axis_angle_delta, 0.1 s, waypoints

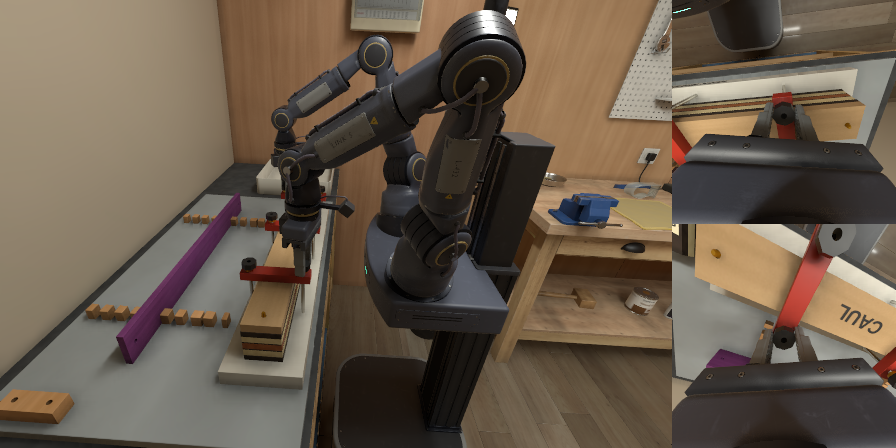R 445 -221 187, 0 0 -100, -47 88 0, 31. L 330 220 187, 0 0 -100, 19 98 0, 30. Base. Camera 255 778 590, 2 -88 -47, -100 -4 4

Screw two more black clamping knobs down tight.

right position: 0.0 0.0 0.0; rotation: -0.08 0.19 0.98 0.3; gripper: 4.4
left position: 0.1 0.1 0.1; rotation: 0.08 0.18 0.98 0.3; gripper: 4.4
base: 0.0 0.0 0.0
